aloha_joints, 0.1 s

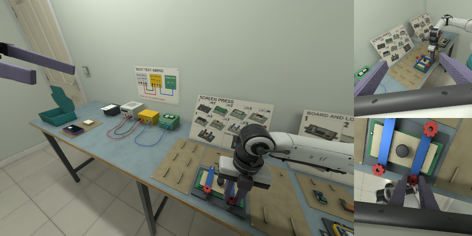R joints 80 59 -81 127 -94 93 90, 360 -230 63, 0 0 -100, -40 -92 0, 26. L joints 93 58 -46 78 -43 91 -37, 463 218 471, 12 -92 -38, -99 -14 3, 128. Torso joints 361. Base. Camera 161 -12 504, 87 -12 -48, -13 -99 0
[1.629, 1.008, -0.798, 1.364, -0.742, 1.589, -0.647, 1.00, 1.405, 1.038, -1.420, 2.211, -1.636, 1.623, 1.578, 0.21, 0.361, 0.000, 0.000, 0.000]

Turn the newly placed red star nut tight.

[1.628, 1.009, -0.798, 1.366, -0.742, 1.588, -0.646, 1.00, 1.388, 1.040, -1.399, 2.212, -1.635, 1.634, 2.046, 0.17, 0.361, 0.000, 0.000, 0.000]
